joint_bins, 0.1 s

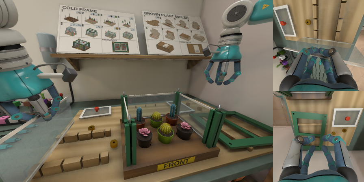R joints 75 85 -68 101 -80 89 -100, 442 -422 1041, 0 0 -100, 68 -73 0, 29, tips 0 -21 123, 21 0 123, 0 21 123, -21 0 123. L joints 94 55 -90 125 -104 72 -44, 416 155 984, 29 -1 -96, -69 -69 -21, 2, tips 0 8 123, 8 0 123, 0 -8 123, -8 0 123. Torso joints 470. Base. Camera 168 -21 1109, 93 -22 -29, -23 -97 0

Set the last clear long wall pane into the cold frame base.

128 128 128 128 128 128 128 58 128 128 128 128 128 128 128 128 128 128 128 128 136 127 135 124 143 133 116 0 128 128 128 128 128 128 128 128 128 128 128 128 128 128 128 128
